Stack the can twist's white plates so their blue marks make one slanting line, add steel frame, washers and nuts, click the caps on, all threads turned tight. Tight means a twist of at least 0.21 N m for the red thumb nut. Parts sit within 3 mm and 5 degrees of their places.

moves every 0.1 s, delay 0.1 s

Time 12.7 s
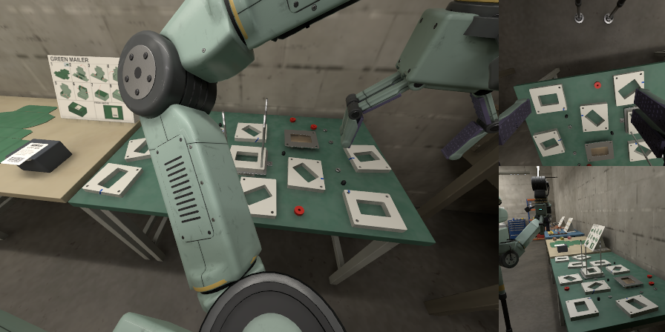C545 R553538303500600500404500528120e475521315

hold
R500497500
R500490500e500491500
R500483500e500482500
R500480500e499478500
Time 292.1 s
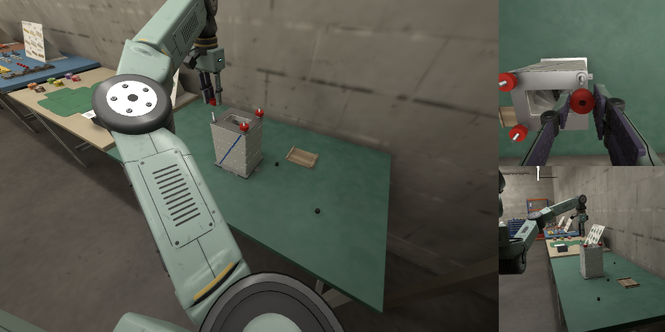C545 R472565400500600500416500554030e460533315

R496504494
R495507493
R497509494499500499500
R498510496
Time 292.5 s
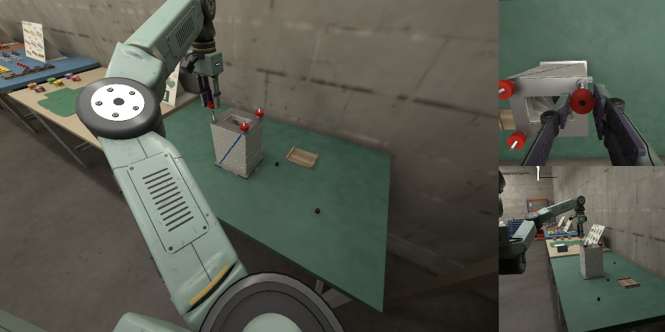C545 R470567397499600500416499554030e456534313

R500511499
R500513500
R499513500
R499513500
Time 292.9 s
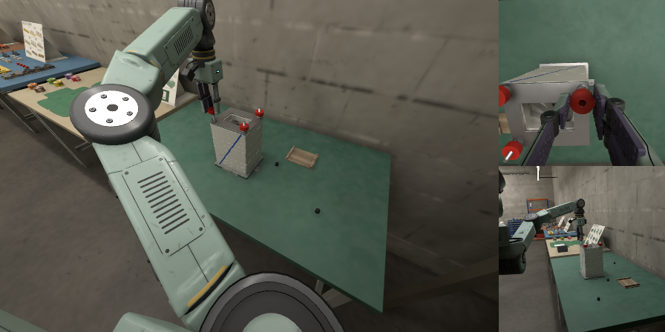C545 R470572397500600499416501554030e453535312

R500511500
R500507500
R500503500
hold
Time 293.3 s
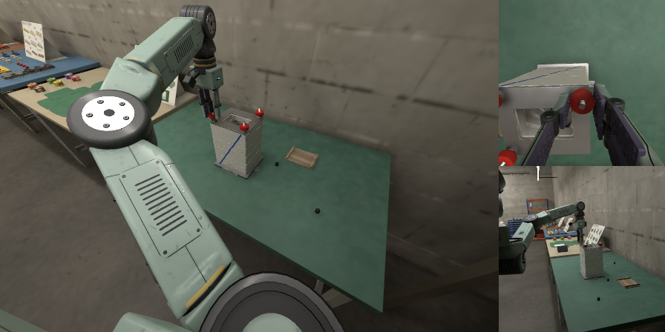C545 R470576396500600499416501554030e452537311

hold
R500501500501524500500
R499501500501549500500
R499501500500561500500
R499501500500562501500
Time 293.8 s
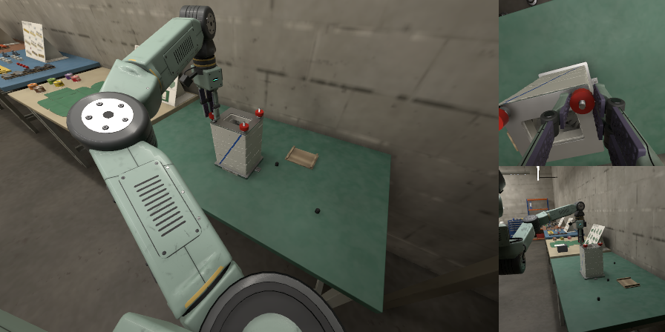C545 R470576396501600500438501578030e451538311

R499501500501560500500
R499501500500559500500
R499501500500561501500
R499501500501560500500
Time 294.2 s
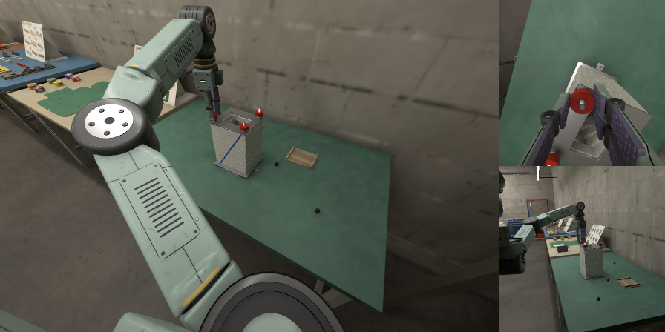C545 R470576396500600499522501597030e451541312

R499501500500561500500
R499501500500560500500
R499501500500561500500
R499501500500561500500
